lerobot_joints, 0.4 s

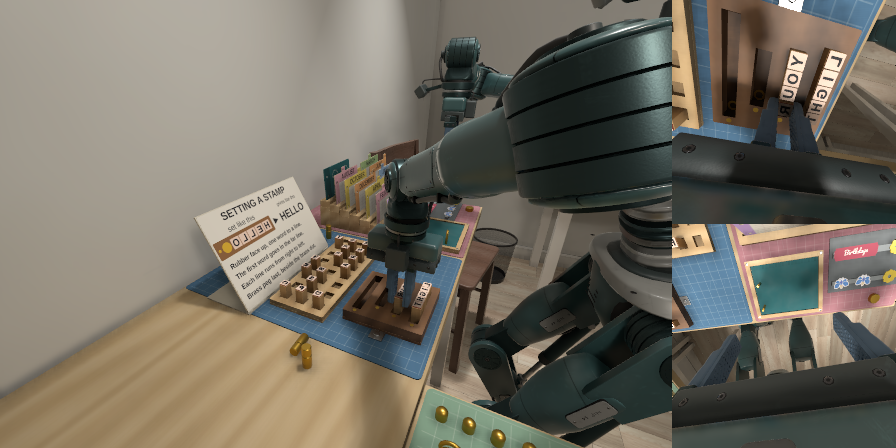R joints 95 39 -77 126 103 -101 88, 331 -118 232, 0 0 -100, 0 -100 0, 110. L joints 97 61 -119 123 -100 69 -31, 359 249 45, 0 0 -100, -100 9 0, 15. Torso joints 380. Base. Camera 281 717 387, 35 -84 -40, -92 -38 -1
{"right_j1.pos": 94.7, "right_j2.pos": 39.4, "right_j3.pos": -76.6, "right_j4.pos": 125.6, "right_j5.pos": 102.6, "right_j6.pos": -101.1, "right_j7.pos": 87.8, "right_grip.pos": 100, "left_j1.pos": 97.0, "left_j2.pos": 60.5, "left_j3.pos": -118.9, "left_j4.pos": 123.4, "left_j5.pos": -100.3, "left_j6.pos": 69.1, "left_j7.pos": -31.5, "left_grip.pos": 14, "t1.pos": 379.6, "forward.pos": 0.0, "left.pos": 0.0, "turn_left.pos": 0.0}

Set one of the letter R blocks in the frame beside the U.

{"right_j1.pos": 94.7, "right_j2.pos": 39.4, "right_j3.pos": -76.6, "right_j4.pos": 125.6, "right_j5.pos": 102.6, "right_j6.pos": -101.1, "right_j7.pos": 87.8, "right_grip.pos": 100, "left_j1.pos": 96.2, "left_j2.pos": 60.2, "left_j3.pos": -119.1, "left_j4.pos": 123.1, "left_j5.pos": -100.9, "left_j6.pos": 68.5, "left_j7.pos": -31.2, "left_grip.pos": 0, "t1.pos": 379.5, "forward.pos": -0.1, "left.pos": 0.0, "turn_left.pos": 0.0}
